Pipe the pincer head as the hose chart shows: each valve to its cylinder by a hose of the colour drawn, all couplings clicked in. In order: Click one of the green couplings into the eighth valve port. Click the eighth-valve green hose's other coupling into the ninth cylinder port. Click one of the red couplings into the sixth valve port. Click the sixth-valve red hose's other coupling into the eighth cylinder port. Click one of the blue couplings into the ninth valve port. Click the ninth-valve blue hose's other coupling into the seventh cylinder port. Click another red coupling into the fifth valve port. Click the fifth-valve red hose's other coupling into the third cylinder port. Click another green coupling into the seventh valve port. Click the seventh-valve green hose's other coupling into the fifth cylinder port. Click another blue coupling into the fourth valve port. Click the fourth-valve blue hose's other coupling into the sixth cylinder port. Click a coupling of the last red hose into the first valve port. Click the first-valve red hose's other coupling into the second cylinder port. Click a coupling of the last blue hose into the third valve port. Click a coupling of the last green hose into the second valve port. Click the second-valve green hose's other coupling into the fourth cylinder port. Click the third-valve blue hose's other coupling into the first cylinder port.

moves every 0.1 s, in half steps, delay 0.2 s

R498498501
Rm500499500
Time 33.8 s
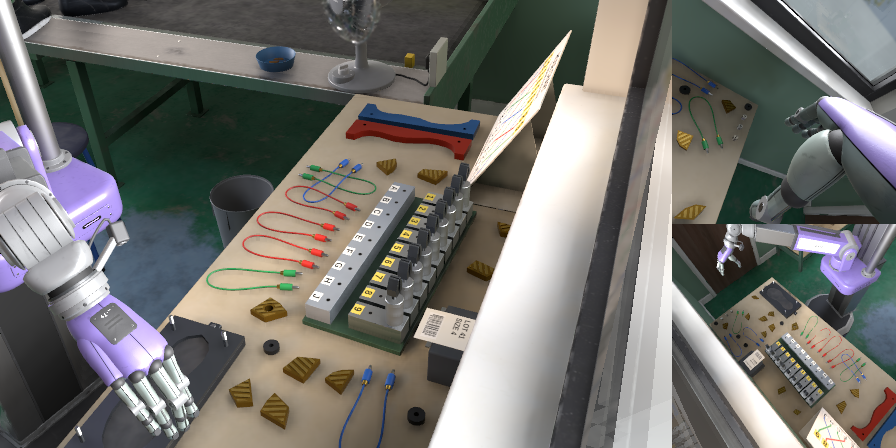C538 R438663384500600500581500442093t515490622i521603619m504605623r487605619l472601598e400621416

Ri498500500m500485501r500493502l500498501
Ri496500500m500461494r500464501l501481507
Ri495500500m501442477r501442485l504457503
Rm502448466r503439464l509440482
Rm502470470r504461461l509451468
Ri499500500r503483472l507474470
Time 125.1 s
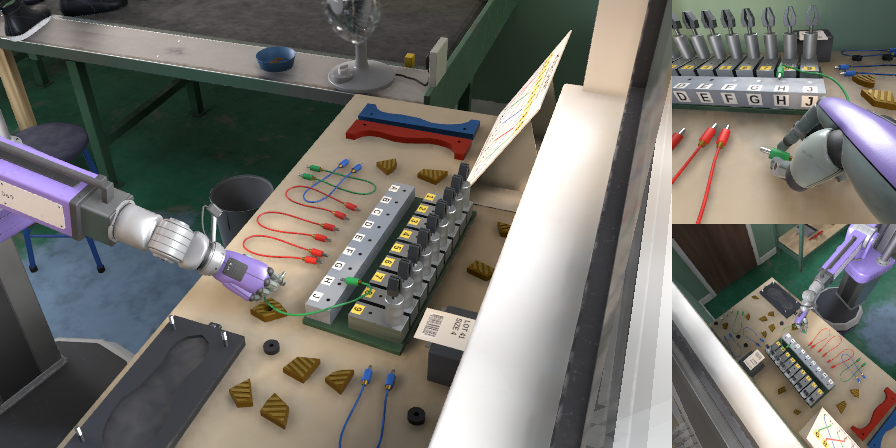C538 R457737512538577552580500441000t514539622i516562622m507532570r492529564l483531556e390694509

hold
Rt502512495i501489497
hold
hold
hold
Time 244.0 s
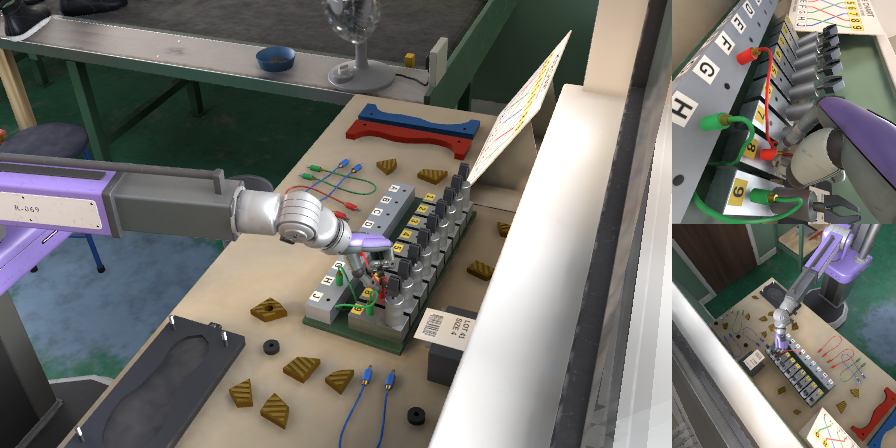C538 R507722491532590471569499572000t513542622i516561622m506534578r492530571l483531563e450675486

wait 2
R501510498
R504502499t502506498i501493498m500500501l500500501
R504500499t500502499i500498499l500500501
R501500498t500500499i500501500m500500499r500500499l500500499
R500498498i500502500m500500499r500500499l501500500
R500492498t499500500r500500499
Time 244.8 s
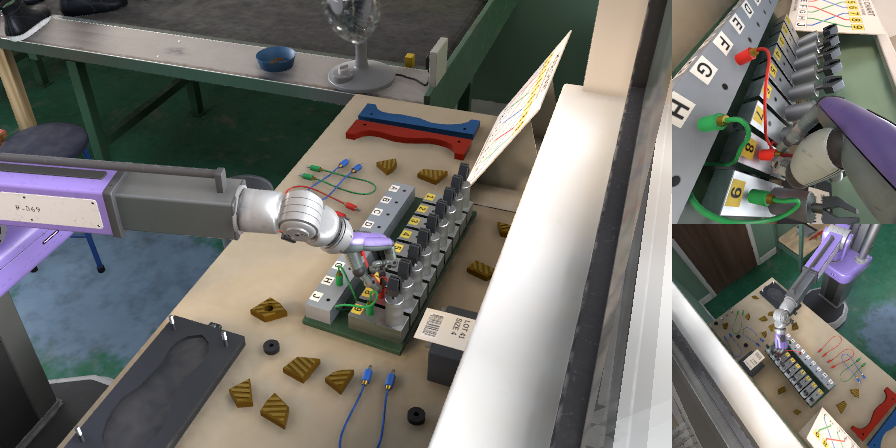C538 R508722491531590471569500572000t514540622i516561622m506534578r492530572l483531563e451674487

R496468501499500496500t499500500i500502500r500500501
R492440502500500492500t499498500i500504501r500500501
R490414502499500488500t500494500i499506501m500500502r500500502l500500502
R492400502499500486500t501491500i499506501m500501503r500501503l499500502
R494384499498500482500t501491500m500501503l499501504
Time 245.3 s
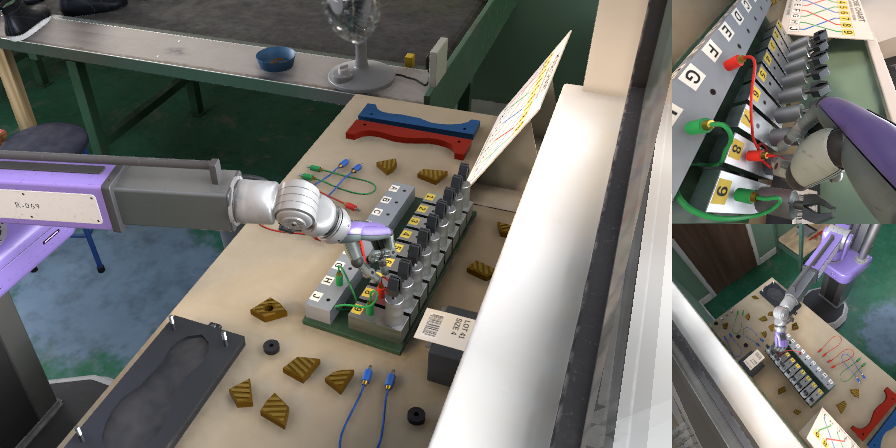C538 R507712491535589470569497572000t513538622i516565622m506535578r492530573l483531564e448667487

R495376495497500480500m500501503r499501503l499501504
R497372488497502480500m500501503r499501503l500501505
R502370483502504481500i500499500m500501503l500501502
R509374469511510485500t501499500l500501502
R516382455524516488500i500498500m500500502
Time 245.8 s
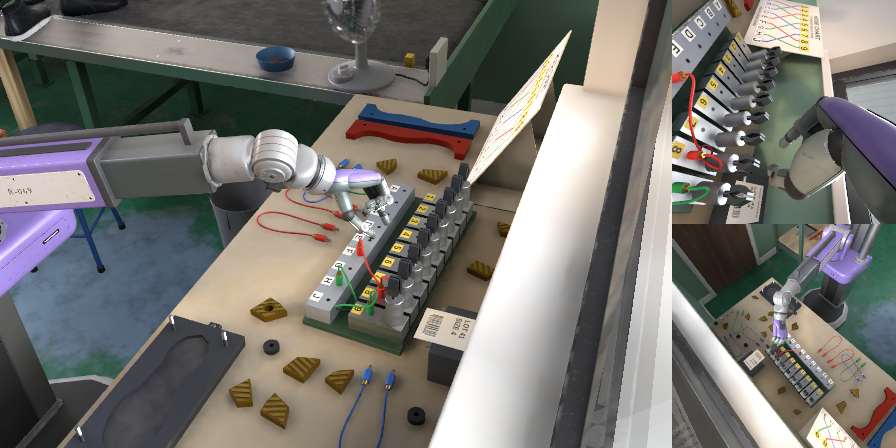C538 R508678489549582469569486571009t514529622i515568623m506536583r491532578l482532569e442646487

R526402434535522492500
R532424417545526498500m500500502
R532458406548526503500m500500502
R527480405550526505500
R518500408551526507500
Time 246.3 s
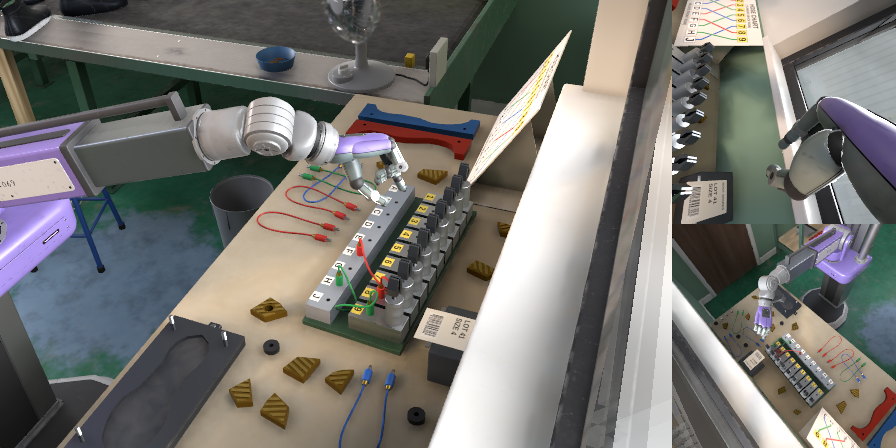C538 R514660474546588486580466550008t515528622i515567623m506536586r491532578l482533570e447631470

R508510410549526509500
R496518413549524509500
R489524418549524509500
R480534424549524509500
R475548430550522511500
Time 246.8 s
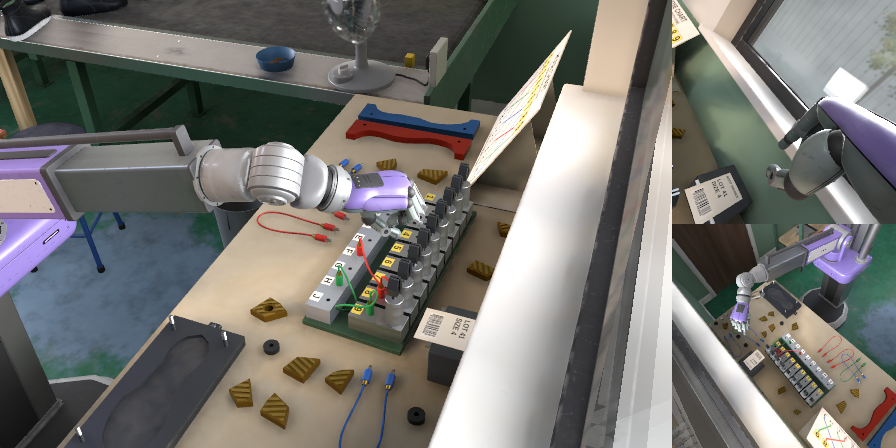C538 R516664451539590520590459511008t515528622i515567623m506536586r491532578l482533570e449635447

R471570437550522513500
R472590443549520515500
R475608454545518518500
R478618468541514519500
R482626477535512519500
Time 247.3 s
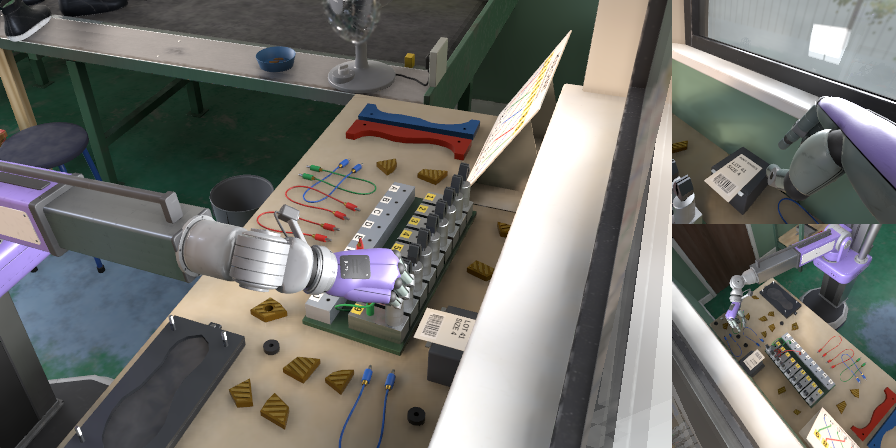C538 R509685438534580550594473479008t515528622i515567623m506536586r491532578l482533570e445654430

R486628485531510517500
R491624490523508517500
R495614495516504517500
R498600499509502514500
R498584500507500511500
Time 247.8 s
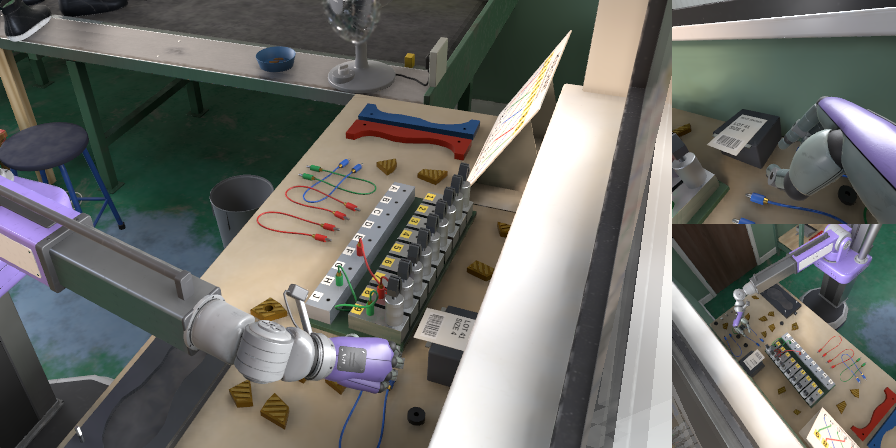C538 R507716436526571565595493469008t515528622i515567623m506536586r491532578l482533570e445680423

R499564502504500507500
R499548502503500505500
R498528500501500504500
hold
R498498500
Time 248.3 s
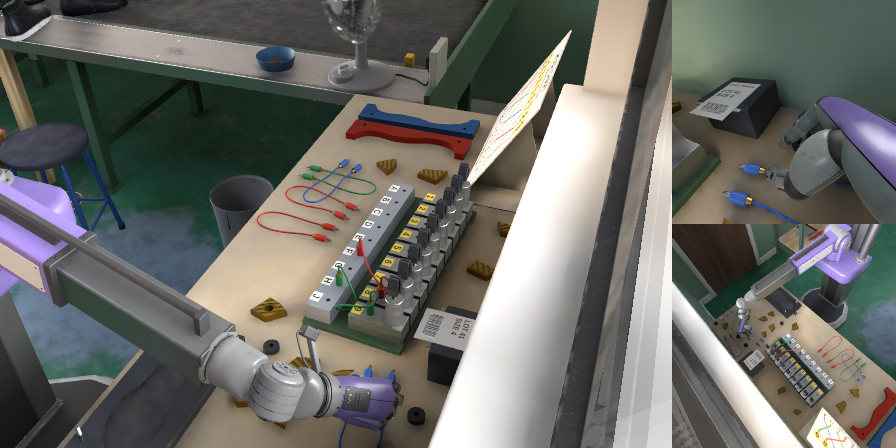C538 R507729436522570567595500469008t515528622i515567623m506536586r491532578l482533570e447693422

hold
hold
hold
R484504518497498497500
R470510538494494493500
R460514550494494491500
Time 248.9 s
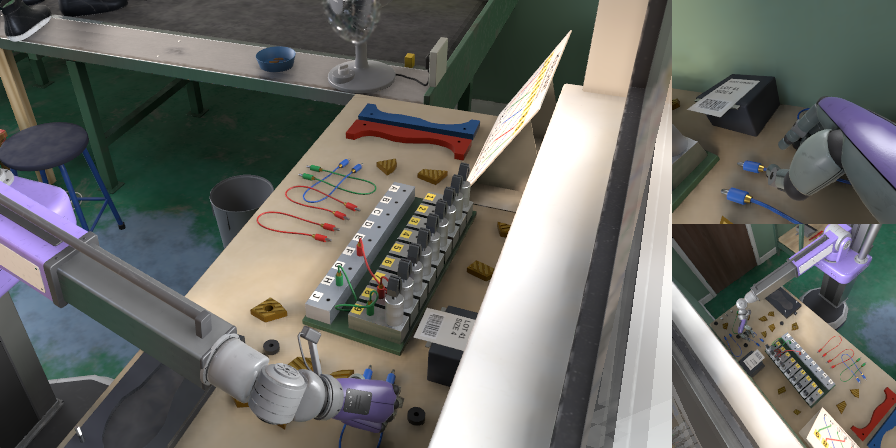C538 R507730437522571567595499469008t515528622i515567623m506536586r491532578l482533570e447693423

R464516549494494493500
R479522544
R496526536500498498500i500499500l501500501
R503526524
R503524514
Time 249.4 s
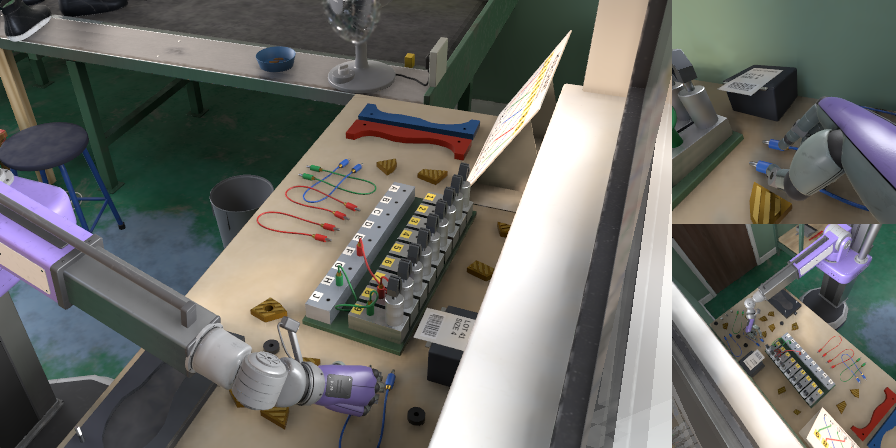C538 R500735448523573565596493473008t515528622i515567623m506536586r491532578l482533570e440698433

R499520506l500500501
R499520502t499500501
R498516500
Rt495498501i500498500
Rt494501501i500495499
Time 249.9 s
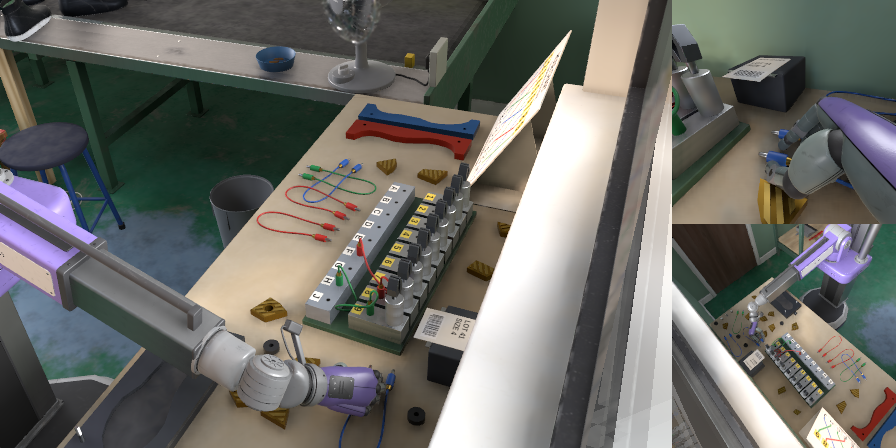C538 R501739450523572565596493473005t520532621i515566623m506536586r491532578l482532570e441702434

Rt494502501
hold
Rt495503500i500499500
Rt494503500i500501500
Rt494503500
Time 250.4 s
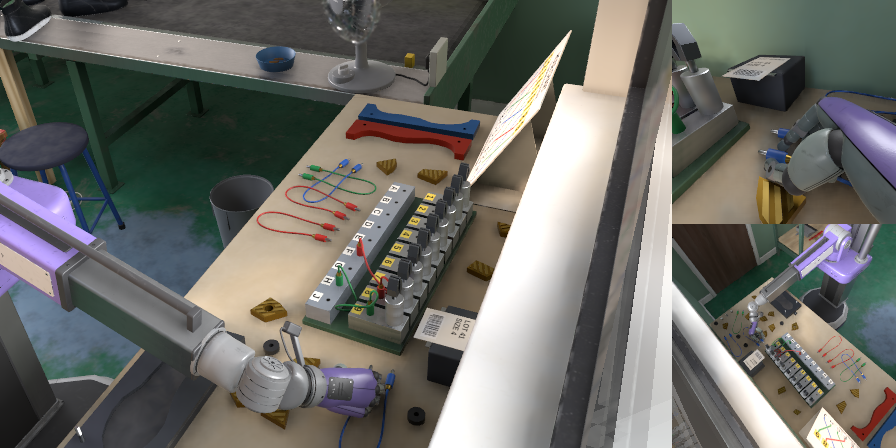C538 R501739450523572565596493473001t521534622i516563622m506536586r491532578l482532570e440703434

Rt494503500i499500500
Rt494503500i499501500
Rt494504500
Rt495502499i500502500
Rt495507497i501495499m500499498r500499497l501500498
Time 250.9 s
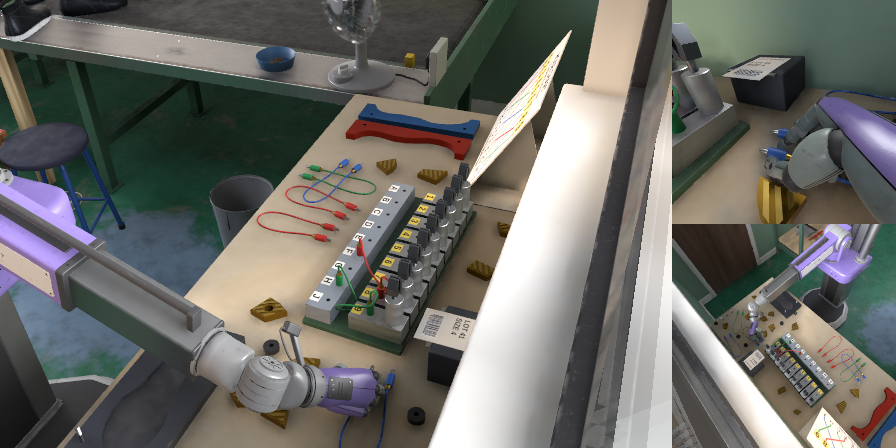C538 R500739450523572565596493473000t521536622i516563622m506536586r491532578l482532570e440703435

Rt496512494i502489497m500498496r500499496l502499496
Rt496513495i502487497m500498496
R500506502i501488497m500498496r500499496l502499496
R499490502m500498496r500499496l501499496
R499470504498498500500m500499496r500499496
